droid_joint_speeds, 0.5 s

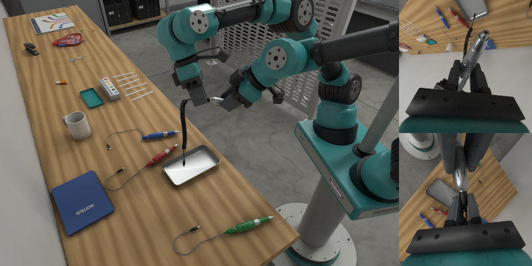R joints -27 45 52 10 94 40, 656 24 349, -25 39 -88, 24 91 34, 13. L joints -31 14 115 -43 25 43, 582 48 349, 58 -29 -76, 33 94 -10, 23. Camera 759 630 783, -12 -73 -67, -98 18 -1

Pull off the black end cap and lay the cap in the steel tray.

[0.02, 0.05, -0.10, 0.00, 0.06, -0.01, 1.00, 0.00, 0.00, 0.00, 0.00, 0.00, 0.00, 1.00]
